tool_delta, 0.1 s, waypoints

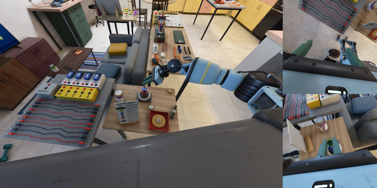R 24 457 419, -73 67 9, 13 0 99, 18. L -458 143 65, 0 100 0, 99 0 16, 110. Base. Head -9 55. Camera 653, 0 82 57, 100 0 0

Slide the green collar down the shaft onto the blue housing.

R493500507500500500493 L500500501500500500500 B500500500 E501500
